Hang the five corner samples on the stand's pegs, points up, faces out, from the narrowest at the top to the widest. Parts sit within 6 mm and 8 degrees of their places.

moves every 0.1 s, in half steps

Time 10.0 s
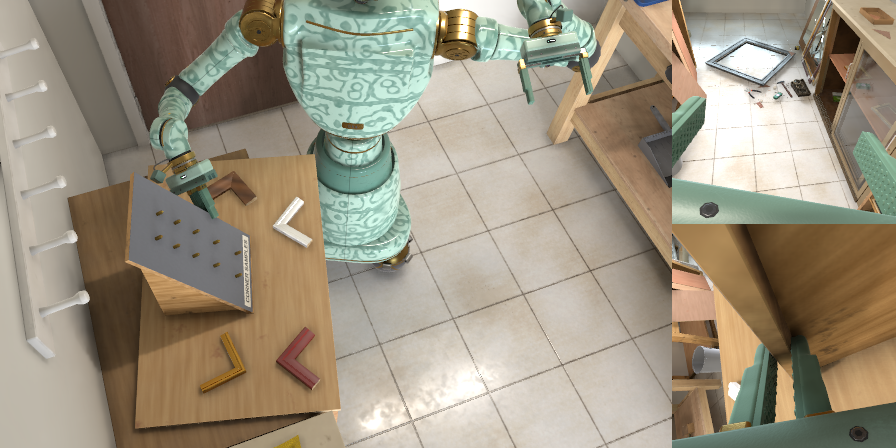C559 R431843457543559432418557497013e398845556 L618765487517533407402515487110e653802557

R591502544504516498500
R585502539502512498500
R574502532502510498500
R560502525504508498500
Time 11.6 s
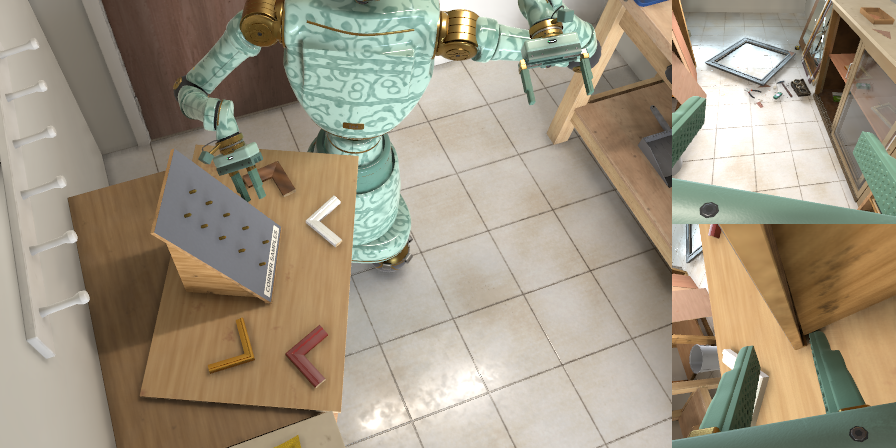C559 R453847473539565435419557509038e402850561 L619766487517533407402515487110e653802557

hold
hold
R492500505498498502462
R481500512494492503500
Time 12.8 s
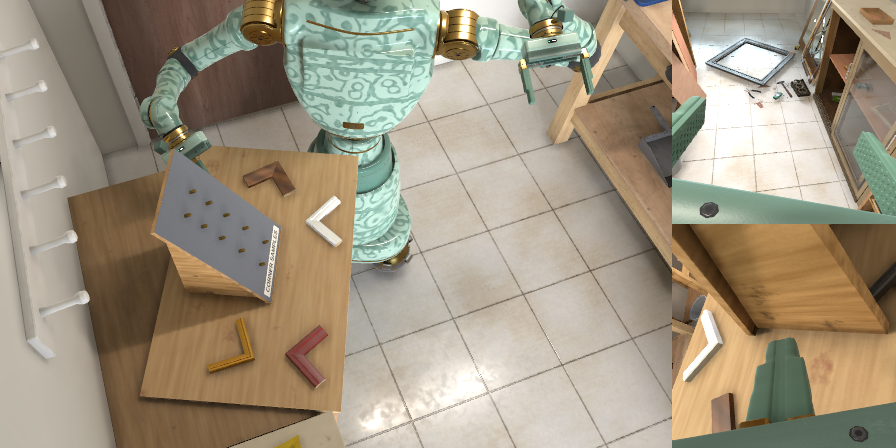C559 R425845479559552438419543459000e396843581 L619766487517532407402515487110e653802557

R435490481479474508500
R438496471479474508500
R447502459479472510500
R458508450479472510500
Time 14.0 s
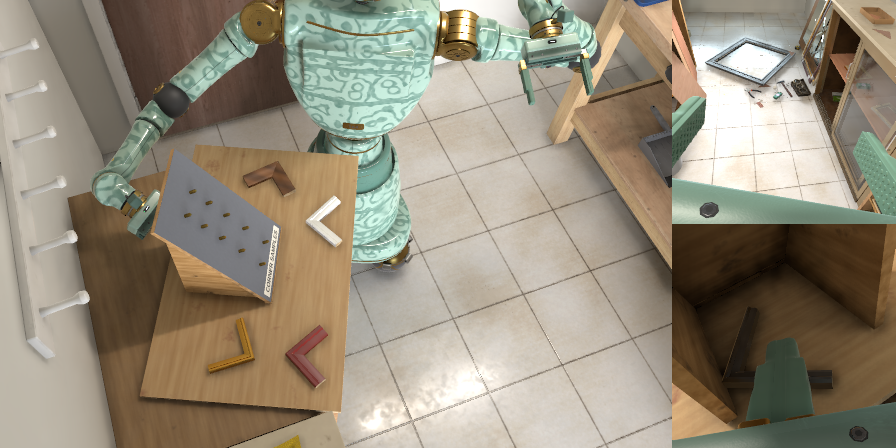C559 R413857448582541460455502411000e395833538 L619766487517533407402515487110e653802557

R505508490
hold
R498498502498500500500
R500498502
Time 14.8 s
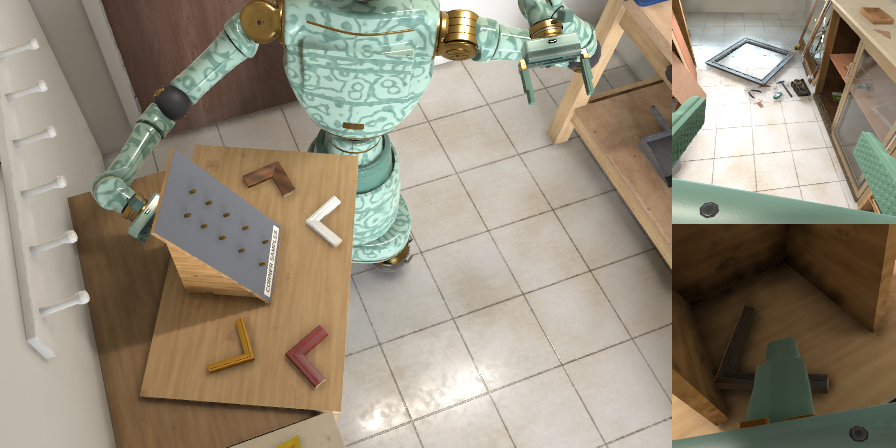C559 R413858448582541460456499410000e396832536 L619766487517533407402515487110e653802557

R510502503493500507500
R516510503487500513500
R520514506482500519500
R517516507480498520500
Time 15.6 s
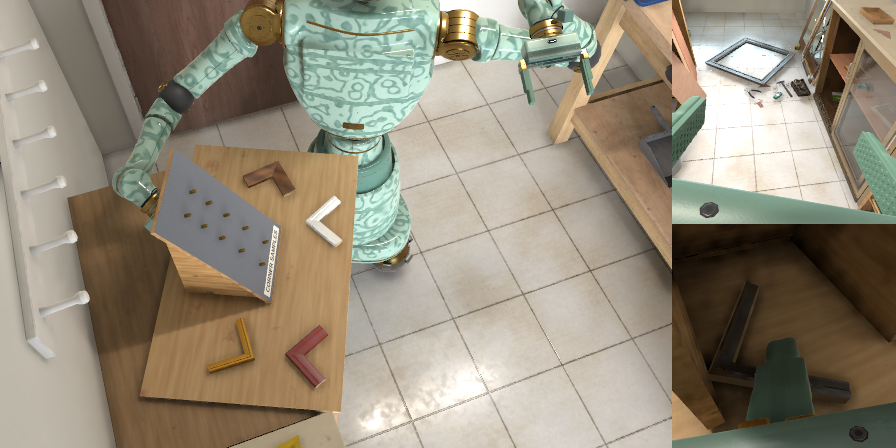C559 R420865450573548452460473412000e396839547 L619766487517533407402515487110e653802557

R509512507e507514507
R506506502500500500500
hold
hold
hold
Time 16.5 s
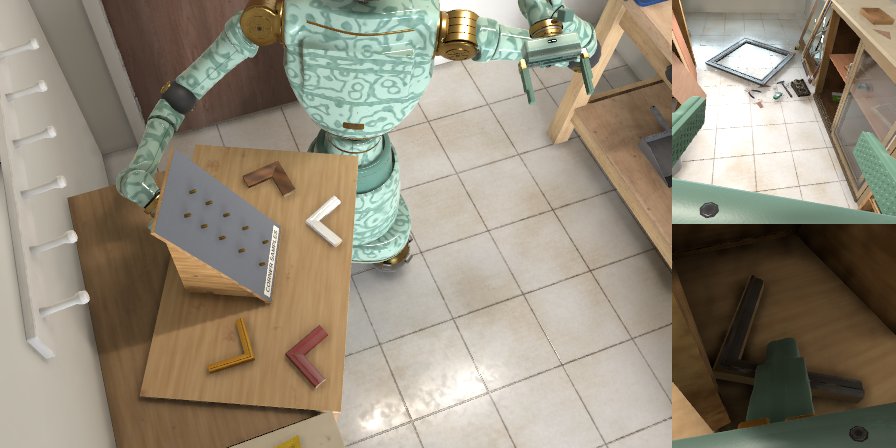C559 R421867451573548452460472412000e397841548 L619766487517532407402515487110e653802557

R498508498
R495508494
R485508483502500502500
R476508472502500504500
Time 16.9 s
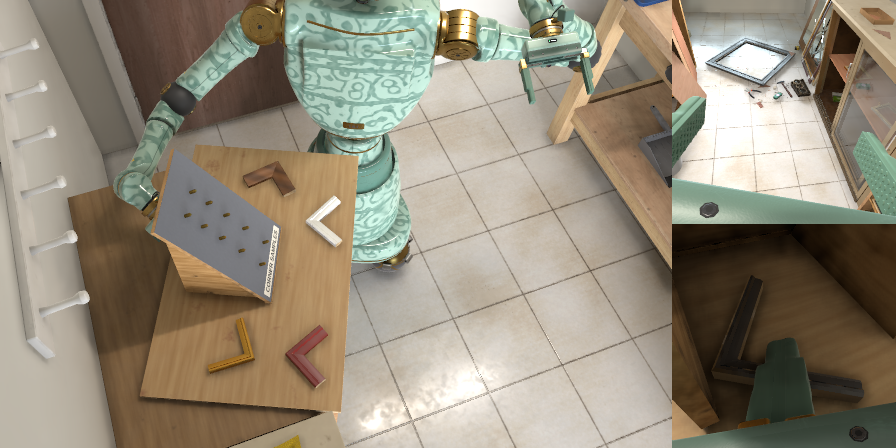C559 R420867449574548452461473412000e397840545 L619766487517532407402515487110e653802557

R467508465
R459508462503502506500
R457508460
R459508462503500506500
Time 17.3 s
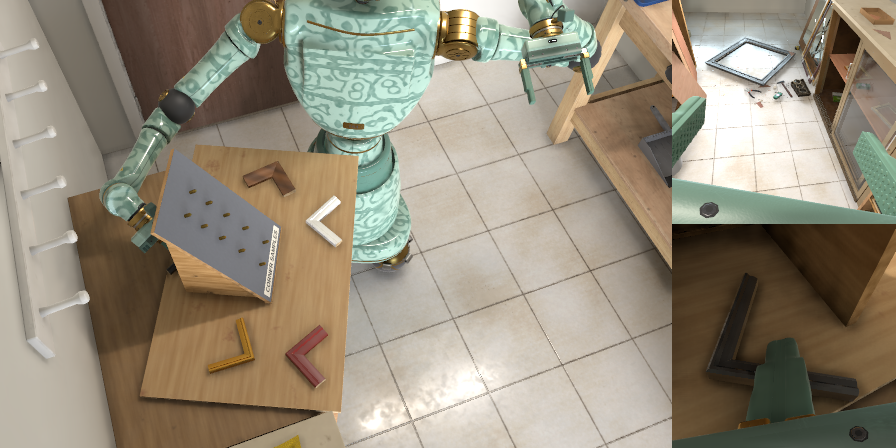C559 R411867441572551453461473412000e398835535 L619766487517532407402515487110e653802557

R464508469
R474506478502502504500
R485506489
hold
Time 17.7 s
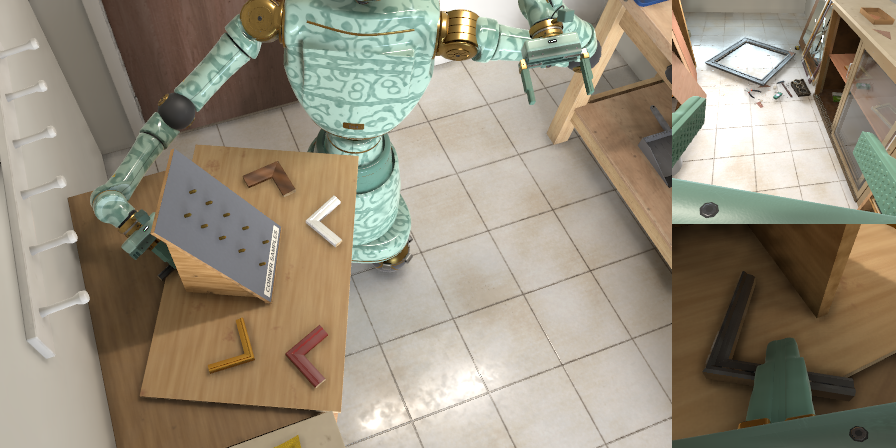C559 R407867437572552453462474411000e400829526 L619766487517533407402515487110e653802557

hold
hold
R498488500
R500472502502502500500
R510464505508510497500
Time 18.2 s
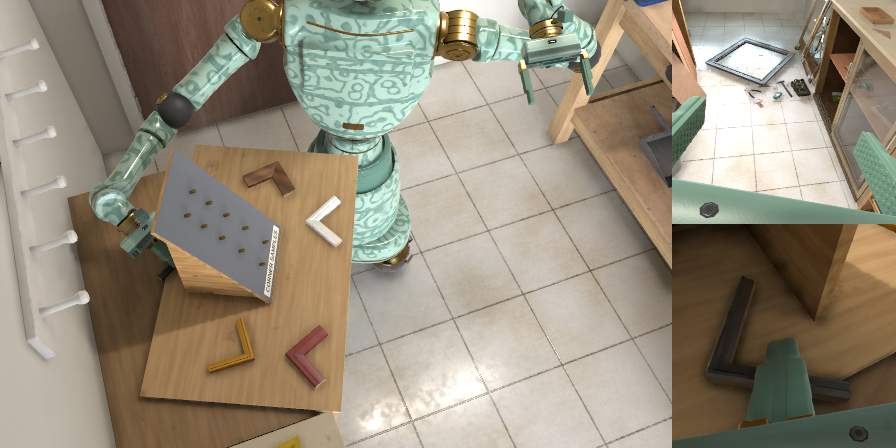C559 R407865437571553453461474412000e399829528 L619766487517533407402515487110e653802557

R519468510516518495500
R527478514523520494500
R533488517523522494536
R537498517520522496500
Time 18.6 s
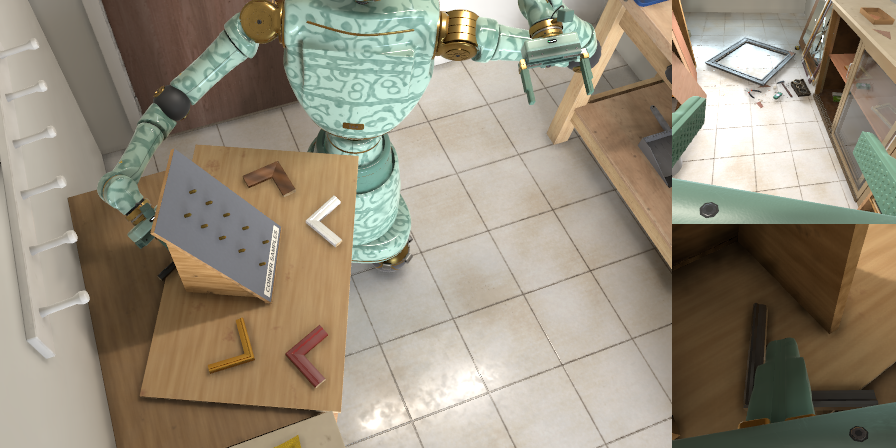C559 R413860439566558451447489416006e396832536 L619766487517533407402515487110e653802557

R533500517518520496500
R523504512514514495500
R513506507510508497500
hold
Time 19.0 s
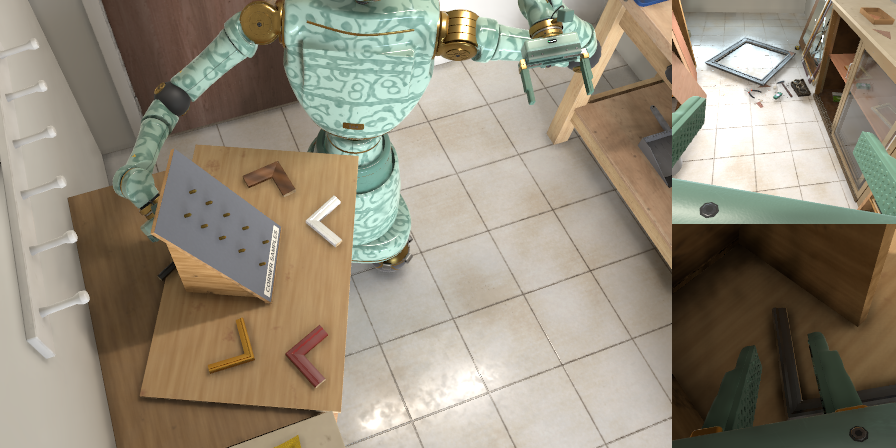C559 R418861442561562451438499422036e395835540 L619766487517533407402515487110e653802557

hold
hold
R500510502498500496500
R500522504497500494500
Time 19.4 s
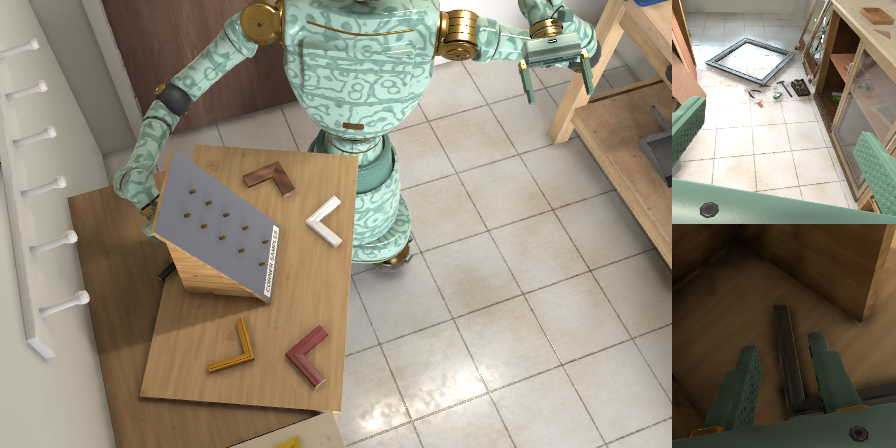C559 R418862442562561451438500422036e395835541 L619766487517533407402515487110e653802557

R500530504494500496500
R500534502496500496500
R500526502
R500516502498500498500
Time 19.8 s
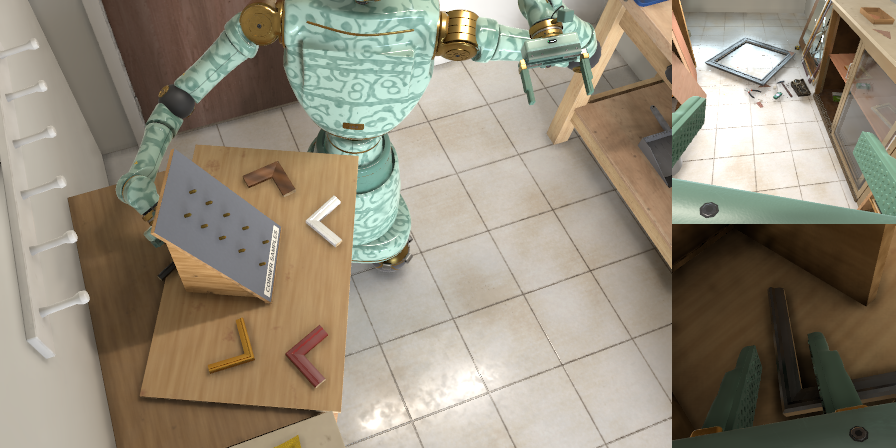C559 R418869443564557449438500422036e397838542 L619766487517533407402515487110e653802557

R500506500
R500502500
hold
R500500500500500500464
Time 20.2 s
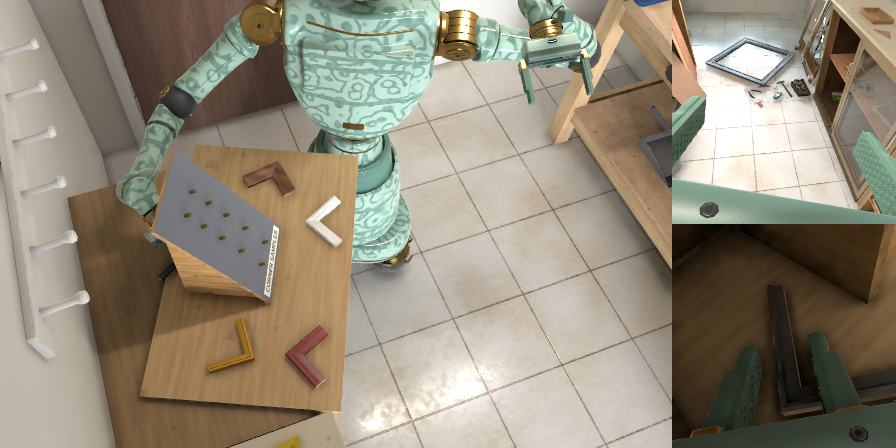C559 R418869443564557449438500422034e397839542 L619766487517533407402515487110e653802557

hold
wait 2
R500498502
hold
hold
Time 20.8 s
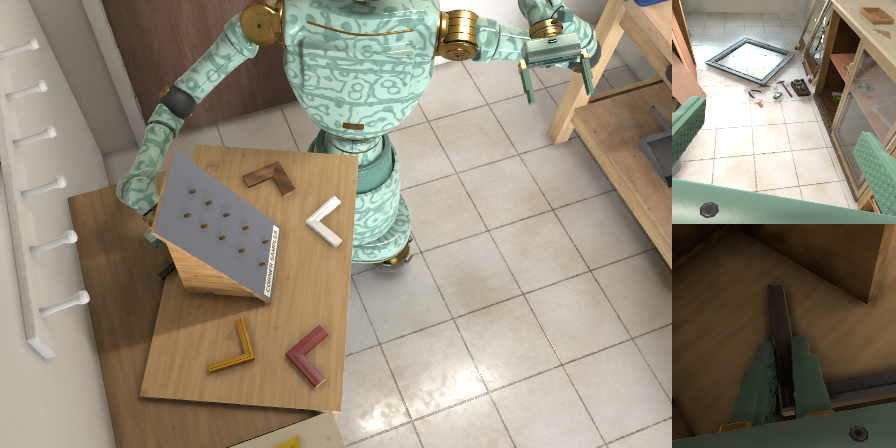C559 R418869443564557449438500422013e397839542 L619766487517533407402515487110e653802557

hold
R498490502502498502500
R493480509e496494504
R479476532
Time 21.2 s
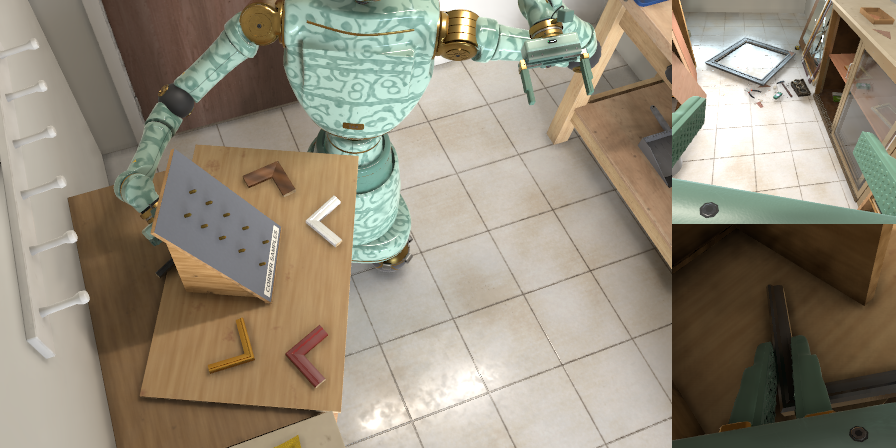C559 R417867445564558450438500421013e397838542 L619766487517533407402515487110e653802557

R465478557
R454486574500502500500
R449494578500504500500
R445498578500508500500
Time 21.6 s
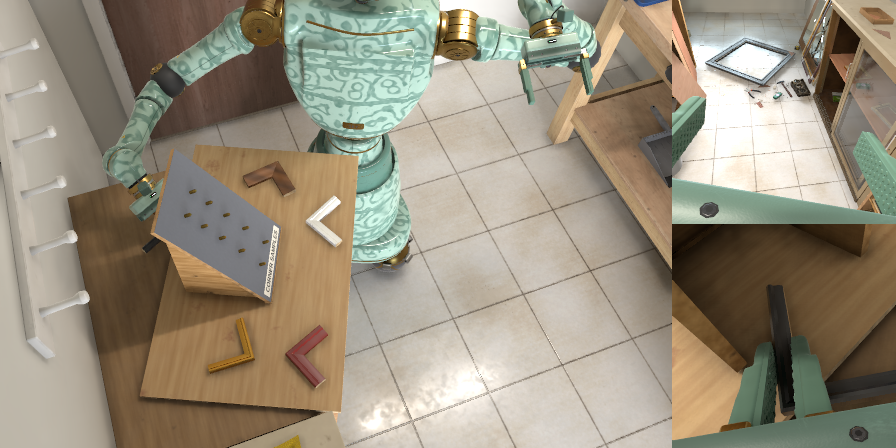C559 R406864460562558448436500423013e390835557 L619766487517533407402515487110e653802557

R445498578500512500500e485490585
R463494581500510500500
R489490583
R524488576
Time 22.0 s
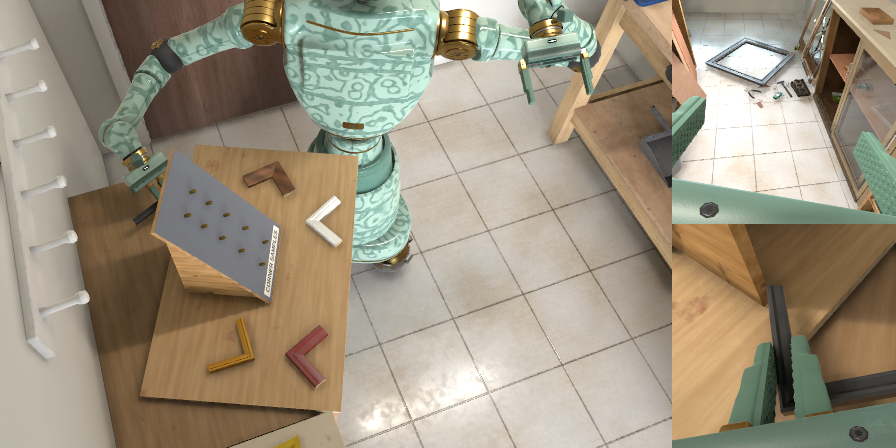C559 R401863478559558444431499427013e387833576 L619766487517533407402515487110e653802557

R553490565
R575494540
R589496517e524526526
R594500506
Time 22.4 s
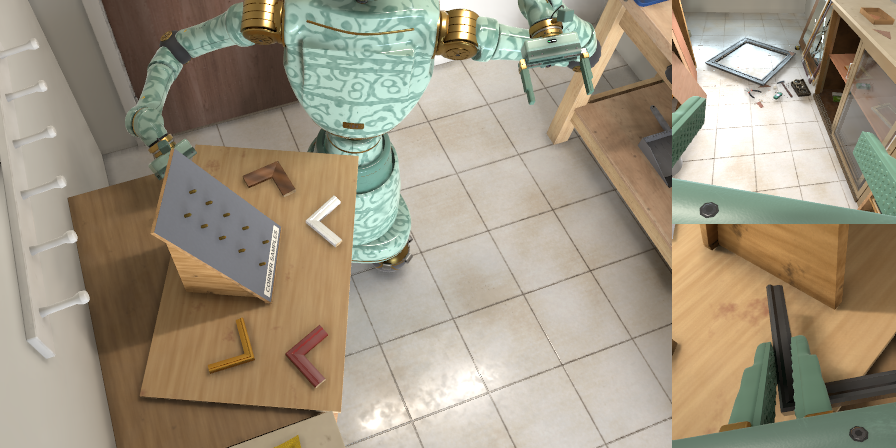C559 R418861485559558444432500427013e391836587 L619766487517533407402515487110e653802557

R588504505
R561522509
R533538509
R514536505
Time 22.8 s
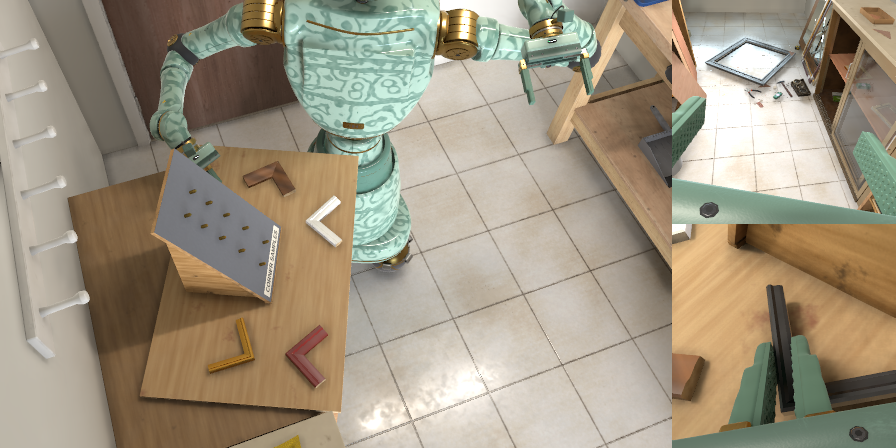C559 R430867487560558444432500427013e395841590 L619766487517533407402515487110e653802557

R502524502500500500519
R500512502
hold
hold
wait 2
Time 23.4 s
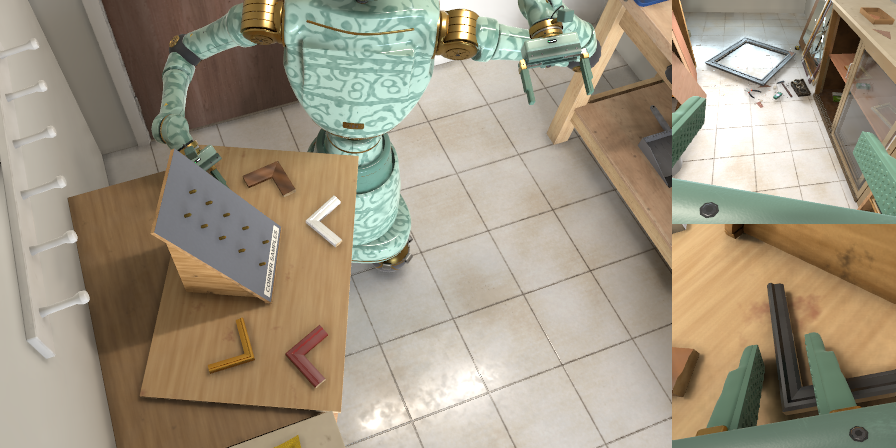C559 R430869487560558444432500427032e396842590 L619766487517533407402515487110e653802557

R500484500
R500468500502502498500
R502460500507512493500
R506458499513520487513
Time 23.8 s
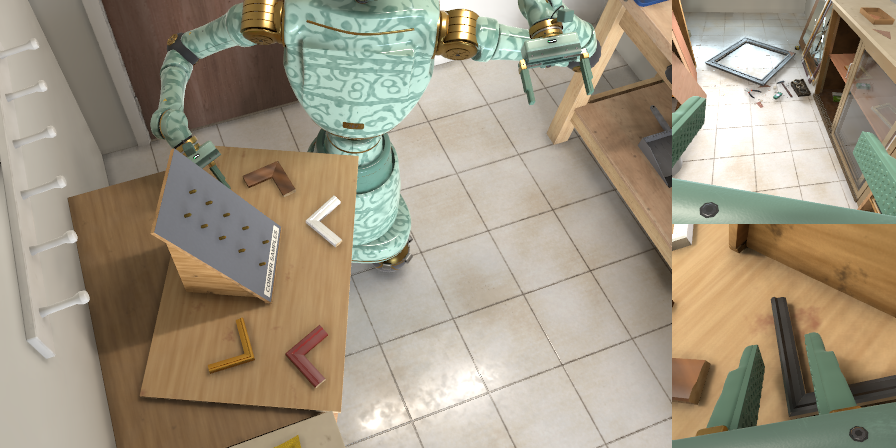C559 R430864487559558443429503430032e395840590 L619766487517533407402515487110e653802557

R510456497517524485500e500504494
R516456495517526483500e501506490
R521458492517528483500e499506488
R523460492518528481500
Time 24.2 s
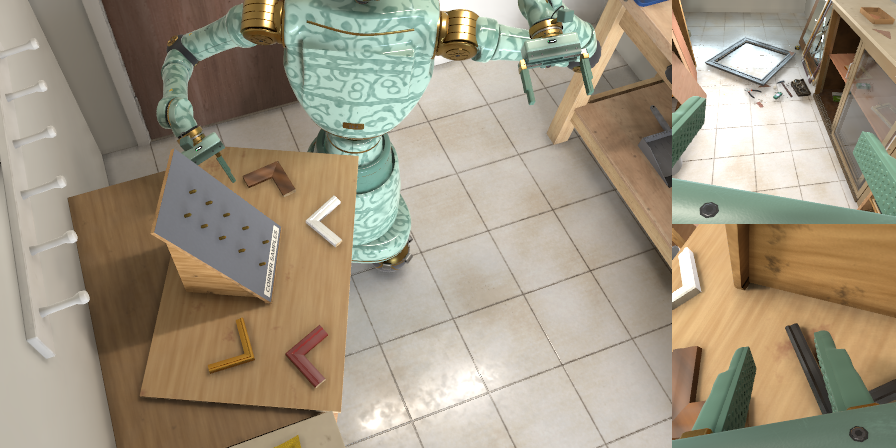C559 R433854486554559440418521447045e395841588 L619766487517533407402515487110e653802557

R525462490518528481500
R527466490520528482500
R529466486519526484500
R531468485517526483500
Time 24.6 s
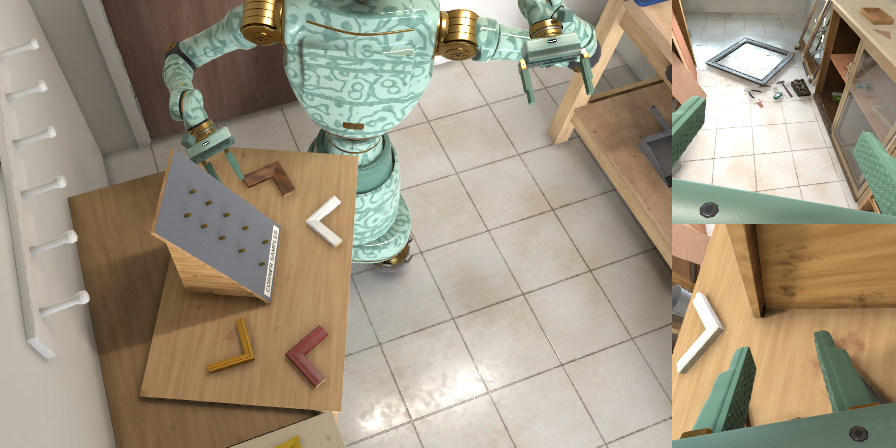C559 R439846484549561438413538469045e394841581 L619766487517533407402515487110e653802557

R532474481518528481500
R530480476518528481500
R525486470517526483500
R519496465515524485500
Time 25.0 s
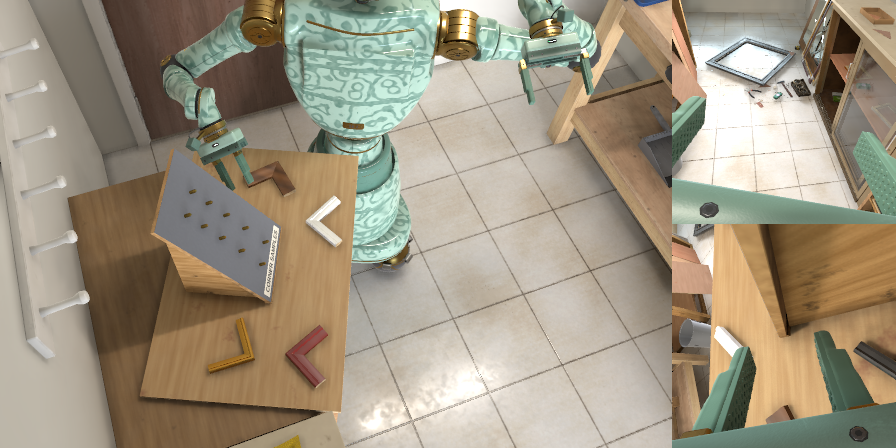C559 R446842478544564437415552494045e393842569 L619766487517533407402515487110e653802557

R510502473511518487500
R503504484507510491500
R500502494504506496500
hold
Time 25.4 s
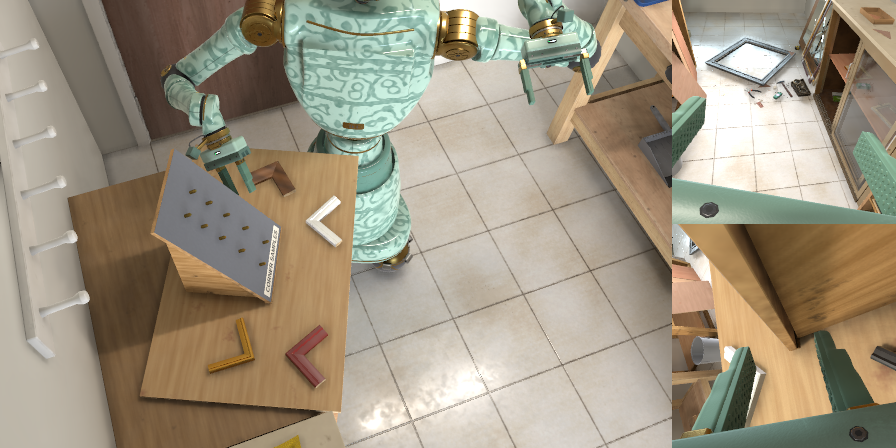C559 R447843474542565437418557506045e394843563 L619766487517533407402515487110e653802557

hold
hold
R497496492496500500500
R496492482492504501500
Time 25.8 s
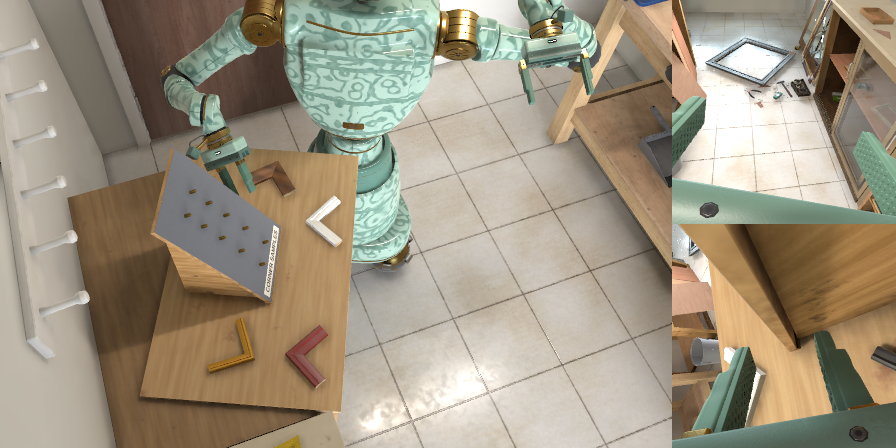C559 R447843474542565437418557506045e394843563 L619766487517533407402515487110e653802557

R494488473488506501500
R494486471486506501500e517518491
R494490479490506501500
R495494488494504501500
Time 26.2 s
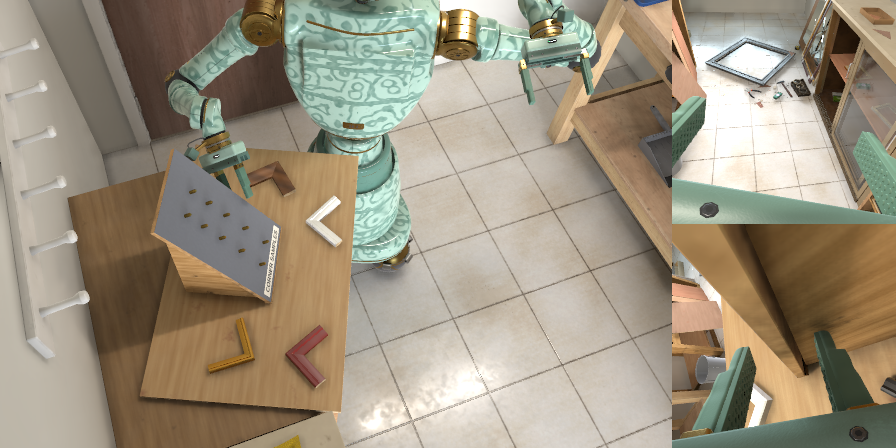C559 R446840468538560429418557504045e397845561 L619766487517533407402515487110e653802557

hold
hold
R500500500500500500460
R500500500500500500460
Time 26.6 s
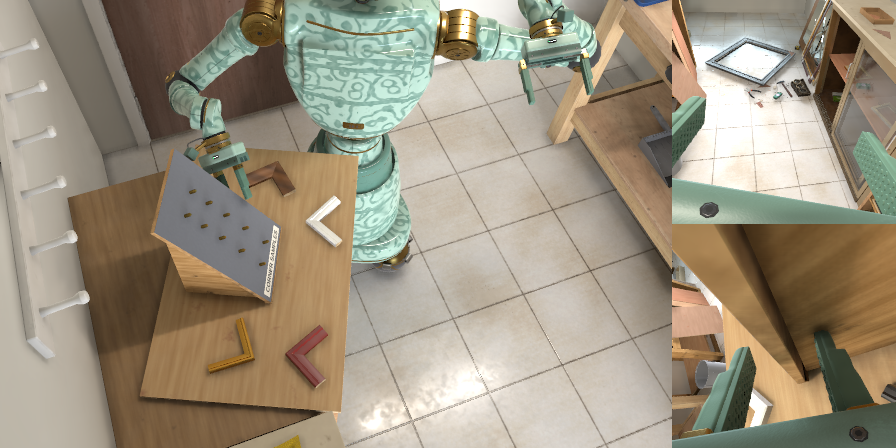C559 R446840467537559428418557504043e397846561 L619766487517533407402515487110e653802557

R500498500498500500460
R500498500500500500487
R498500500
R488500495498496500500
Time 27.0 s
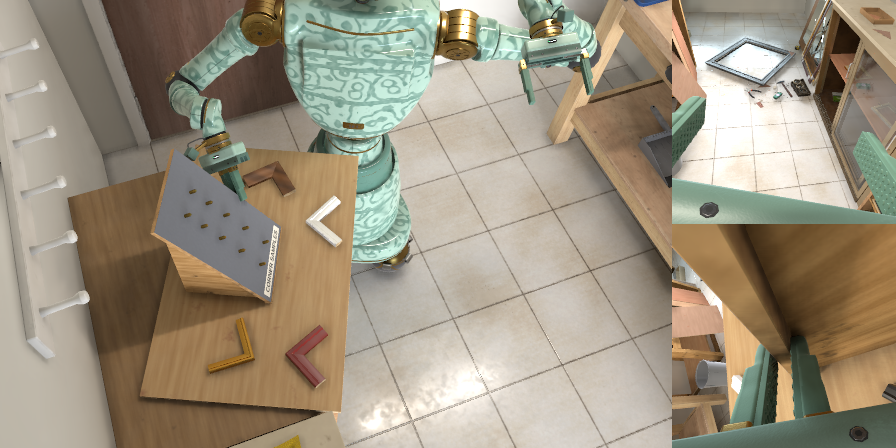C559 R446840467537559428418557504012e397846561 L619766487517533407402515487110e653802557

R475500488498494500500
R458500476500492500500
R441500467498490500500
R441498467498488500500
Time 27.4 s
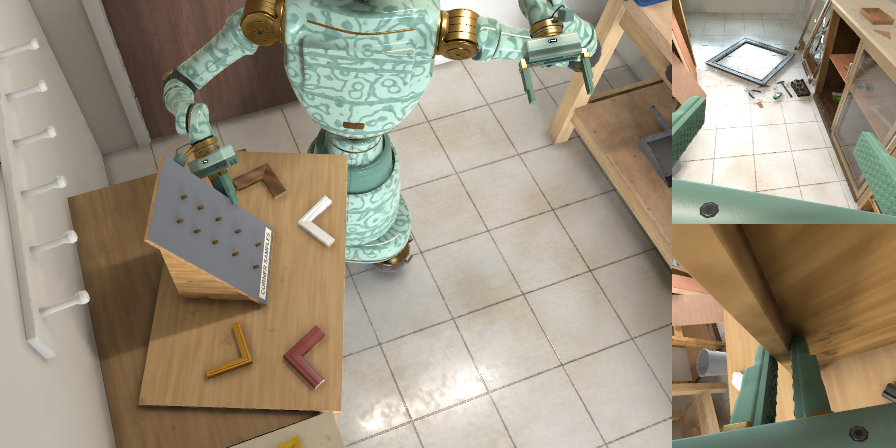C559 R439840463543559432418557498012e395843560 L619766487517532407402515487110e653802557

R437498465498488500500
R433498464496486500500
R423496457496486500500
R419498455498486500500
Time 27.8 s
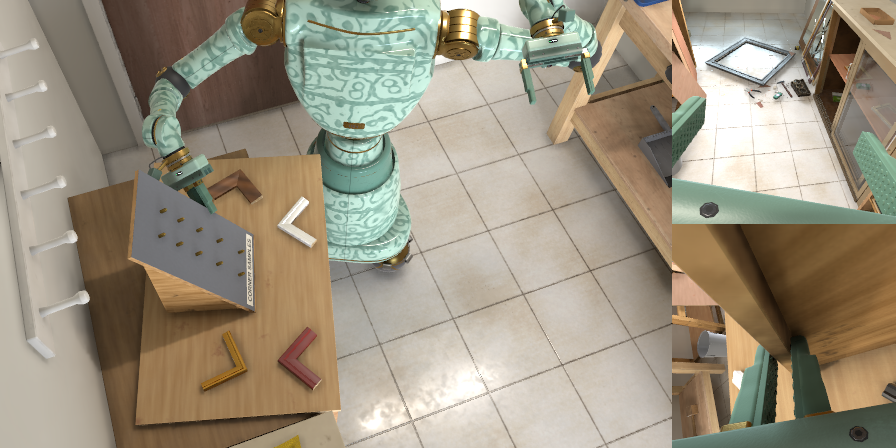C559 R429840457550559437419558490012e392837556 L619766487517532407402515487110e653802557

R421496455498484500500e492472457
R421496459496486500500
R427496460496486500500
R429496460496488500500
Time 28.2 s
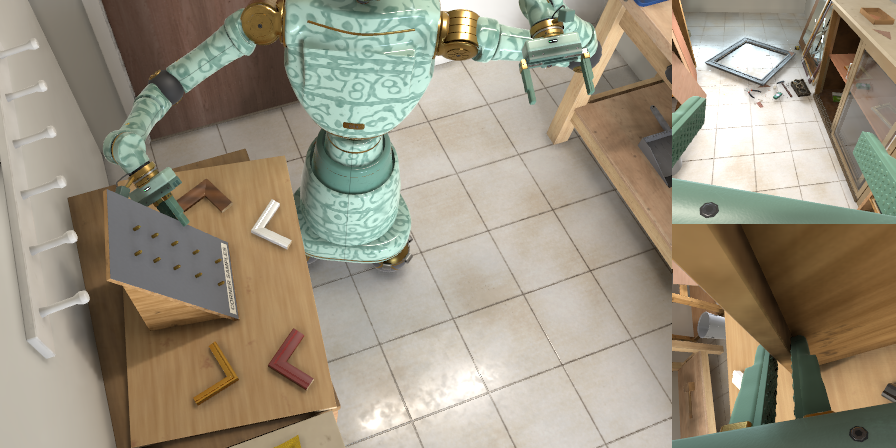C559 R412840447558559444421557479012e390830546 L619766487517532407402515487110e653802557

R437496465496490500500
R446496469496492500500
R458496474498494500526
R473496484
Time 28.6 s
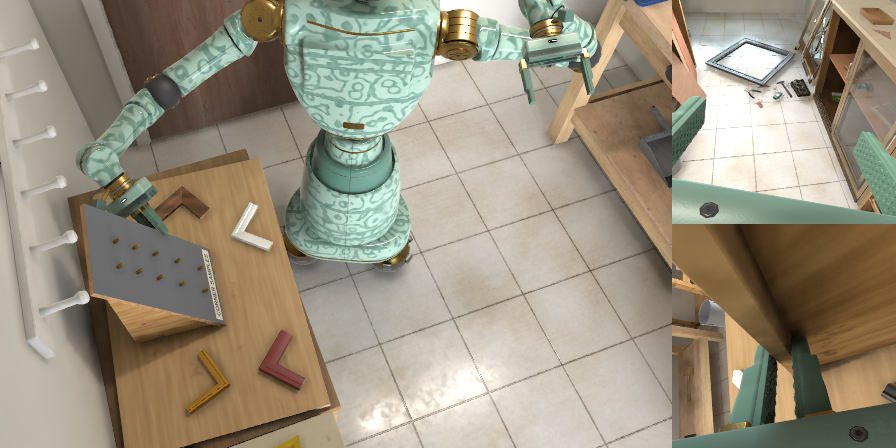C559 R402840442562559448422557473013e391823536 L619766487517532407402515487110e653802557

hold
hold
R502498498
R501504506502496500500
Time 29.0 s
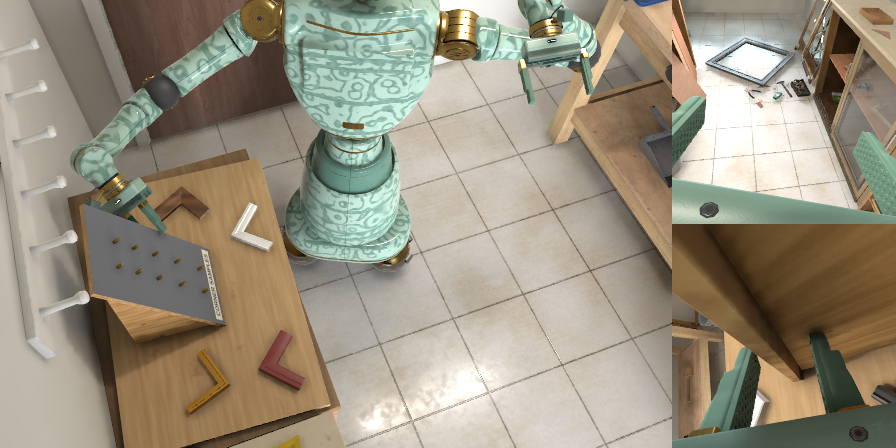C559 R399839441562559448422557473038e391822535 L619766487517532407402515487110e653802557

R502512518506494502500
R501514530510492503500
R499512534510492503500
R498508520506494502500
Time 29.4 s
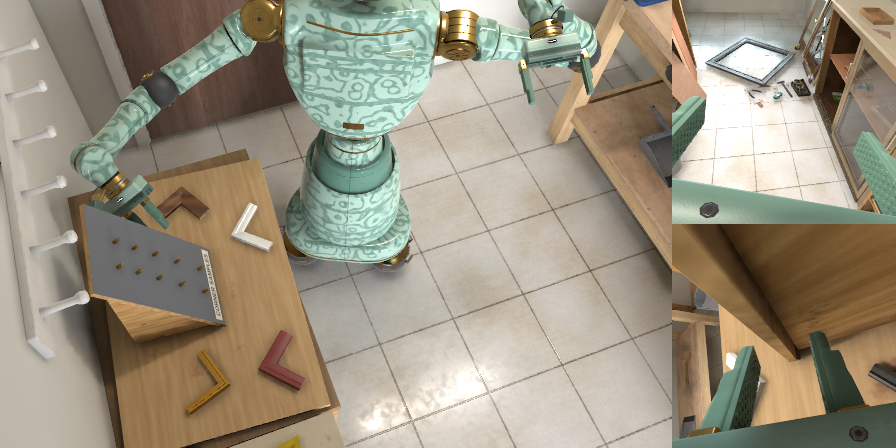C559 R400842446563563455423557472038e389821537 L619766487517533407402515487110e653802557

R500502506
hold
hold
hold
hold
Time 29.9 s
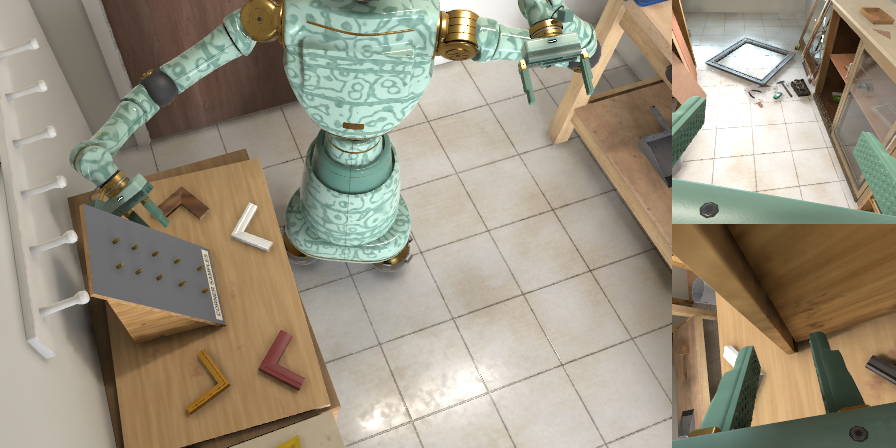C559 R400843447563564457423557472038e389821538 L619766487517533407402515487110e653802557

R501494514498500504500
R504486528493498509500
R525474542487496517500e481510561
R552466548480496522500e482514573
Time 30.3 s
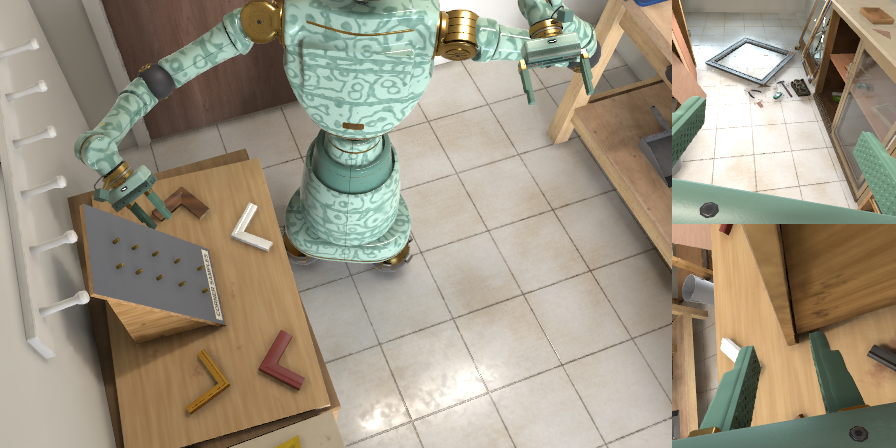C559 R402840452559566454419550468038e386822546 L619766487517533407402515487110e653802557

R575464544478494526500e487512565
R589462536478494528500e492506546
R594464526478494528500e496504526
R595466522478492526500e499504508
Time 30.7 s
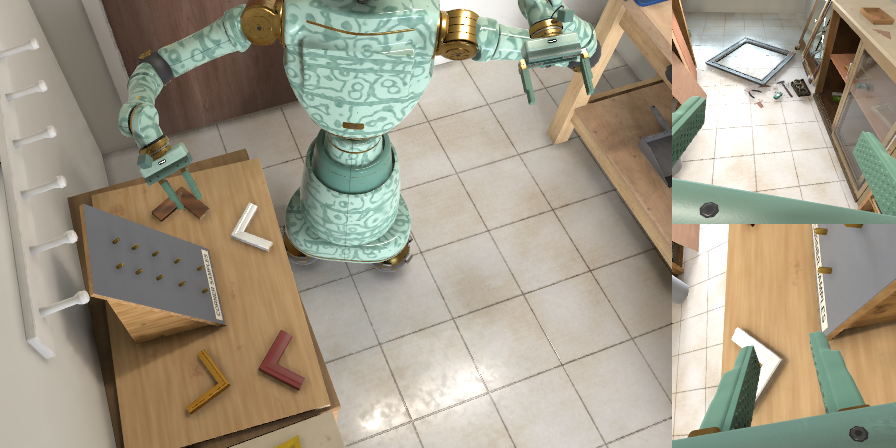C559 R421832461547569444413525458038e384824556 L619766487517533407402515487110e653802557

R593468518478492524500
R587470515478494524500
R565478509484496519500
R542486505491496509500
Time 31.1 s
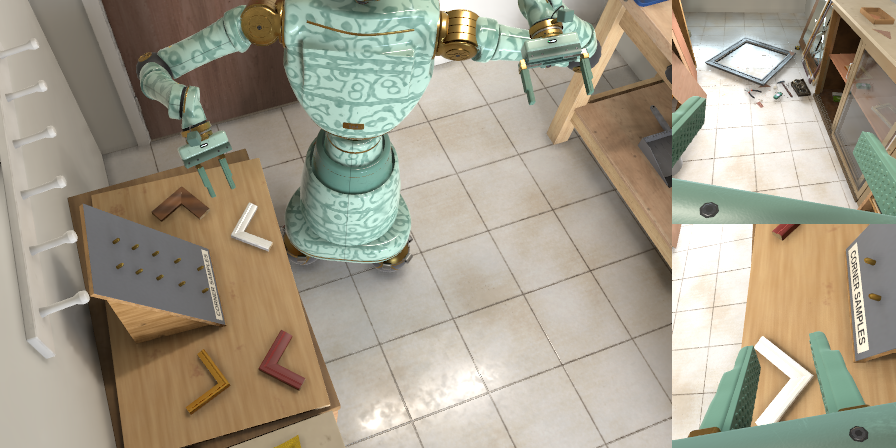C559 R439826464537567436412502452038e384823553 L619766487517533407402515487110e653802557

R520492504496498504500
hold
hold
R500500500
hold
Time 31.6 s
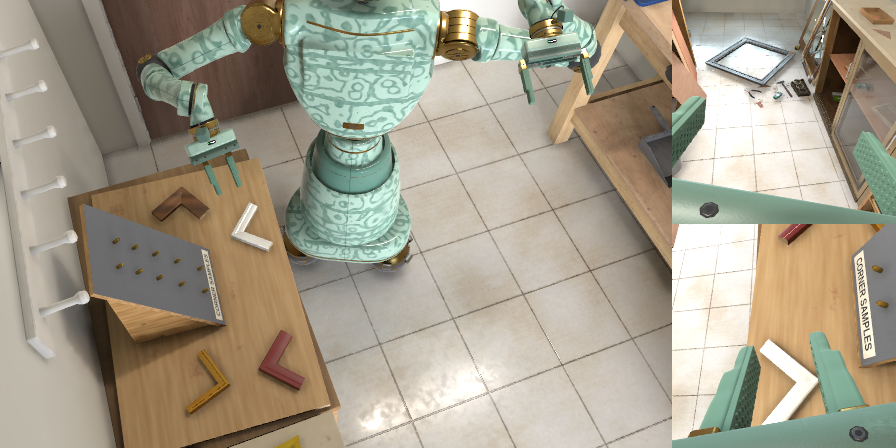C559 R441825465537566435413500451038e384823552 L619766487517533407402515487110e653802557

L500500498
L498504496502502500500
L497510490504504500500
L496516482506506500500
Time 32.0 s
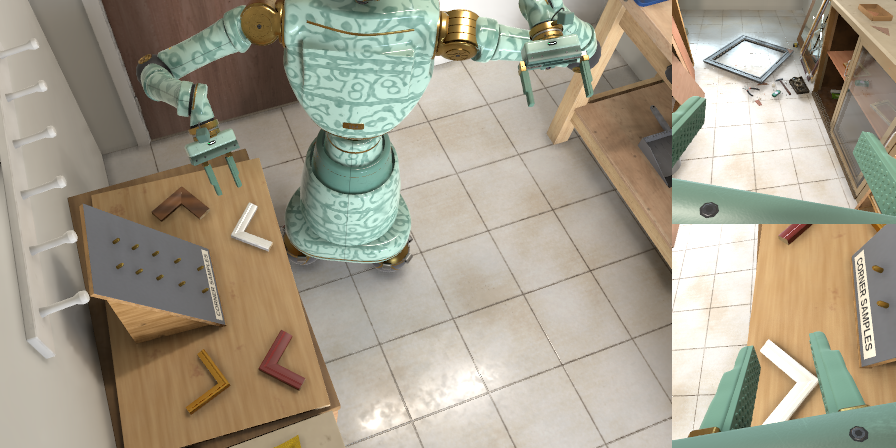C559 R441825465537566435413500451038e384823552 L618767486516534407402515489110e653802557

L492522475508510501500e499514490
L488528471508512501500e495516484
L485532467510514501500e497512488
L481538464512516501500e497516486
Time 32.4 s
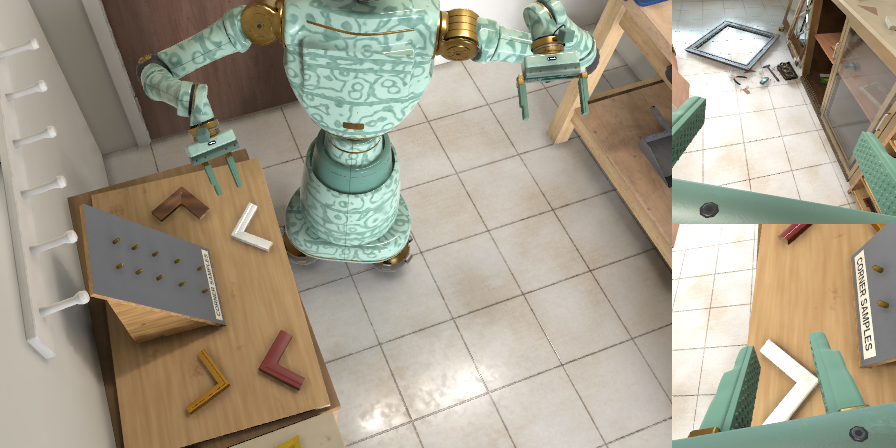C559 R441825464537566435413500451038e384823552 L616773479507541409401515499110e652805555

L475544460512518501500e496518482
L469548457512520501500e496518482
L463554457512522501500e494520479
L457556456512522503500e490520471
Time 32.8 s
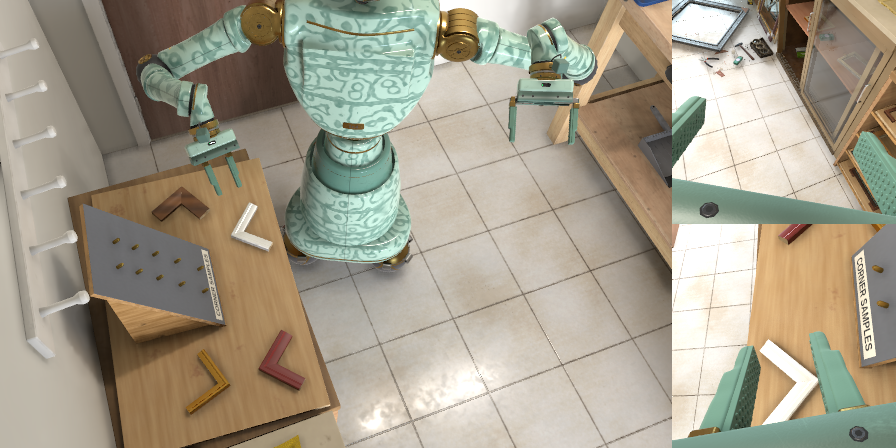C559 R441825464537566435413500451038e384823552 L610783471496548412402514512110e651808550

L453558458512524503500e490516473
L447560459512526503500e490518473
L443562463512526503500e489518469
L440562469512524503500e489516469
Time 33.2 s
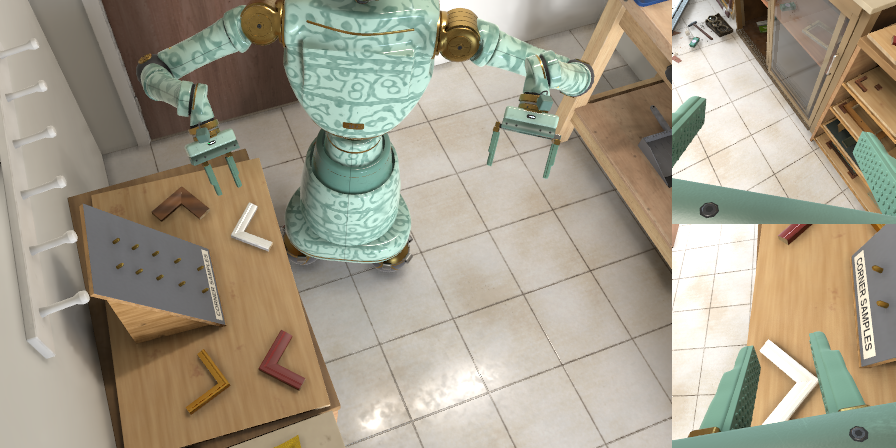C559 R441825464537566435413500451038e384823552 L598798460477557421406509534110e649812544

L440558473510524503500
L440556479510524503500
L443554483508522503500e490512477
L447550486508520503500e490508477
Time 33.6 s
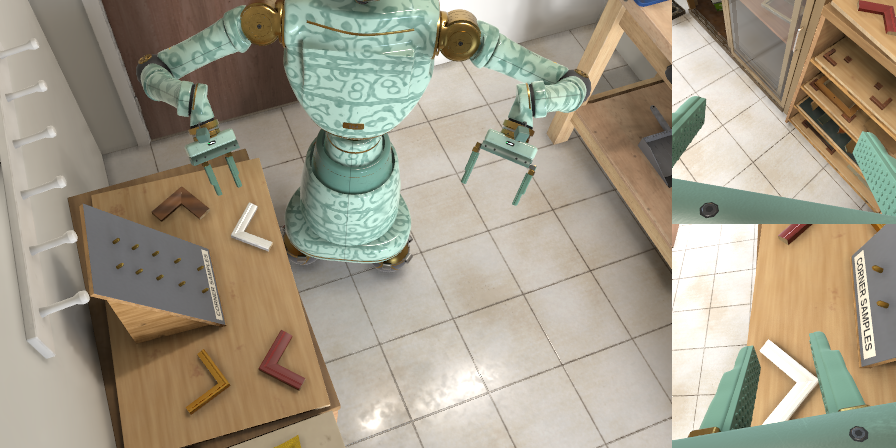C559 R441825464537566435413500451038e384823552 L585811454463562431414504550110e647814538

L453544490508516503500e492504479
L458538495506514500500e493504483
L466532497504512500500e493502485
L474526498504510500500e497502490
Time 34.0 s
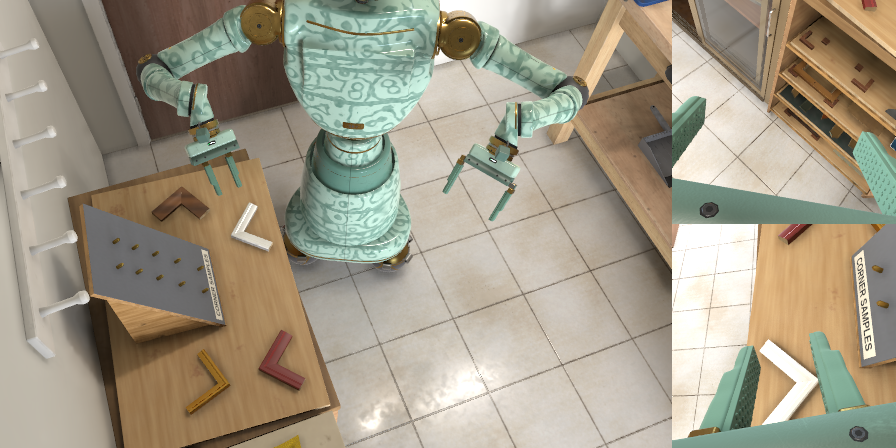C559 R441825464537566435413500451038e384823552 L575820452455565439420501560110e645815533

L480518500502508500500e497502492
L488510501502504500500e498500496
L496504502
hold
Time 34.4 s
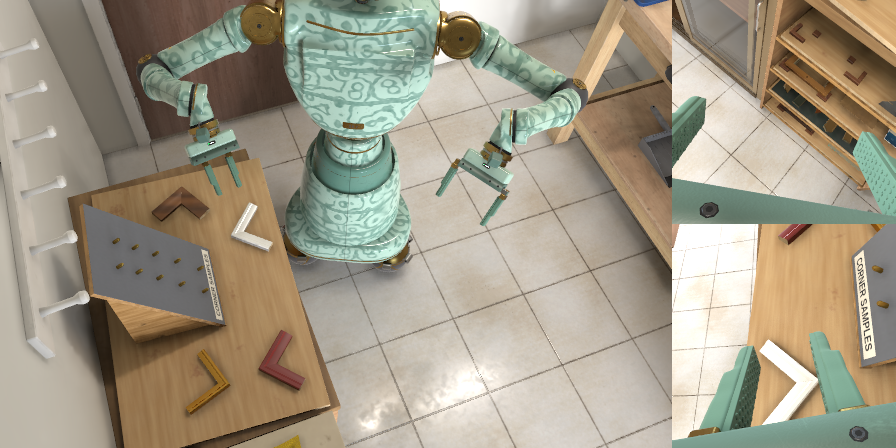C559 R441825464537566435413500451038e384823552 L572823452453566442422500563110e645815532

hold
hold
B501501498
B504503493
B507506486
